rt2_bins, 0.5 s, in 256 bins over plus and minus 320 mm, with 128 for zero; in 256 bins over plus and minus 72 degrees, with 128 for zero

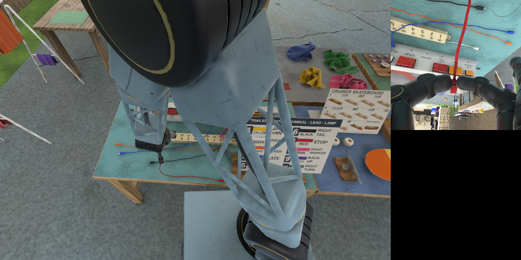R 453 357 1186, 53 11 -84, -18 98 1, 4, tips 0 -17 158, 30 94 177, 0 10 161, -30 94 176. Base. Head -2 57. Camera 10 202 1909, 55 -2 -83, -3 -100 0

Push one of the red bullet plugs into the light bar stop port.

0 128 128 128 128 128 128 255 128 128 128 128 128 128 128 128 128 128 128 128 128 128 128 128 128
